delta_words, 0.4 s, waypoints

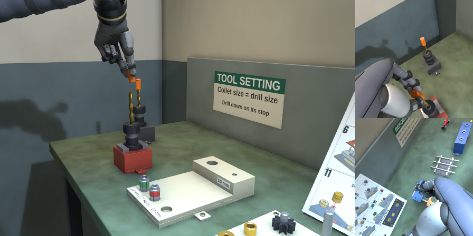R 296 -50 95, 32 66 68, 67 35 -65, 96, tips 15 -12 123, 21 106 124, 4 106 125, -13 107 122, -28 104 102. L -113 62 720, 25 96 12, 42 0 -91, 7, tips 16 -33 124, 24 -54 126, 6 -57 125, -10 -43 56, -22 -42 51. Camera 1169, 0 24 97, 100 -1 0

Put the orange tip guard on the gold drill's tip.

R right 0 L left 3 down 9 away 3 tipaway 0 close 7t500490497i499505498m500505498r500501500l501502502
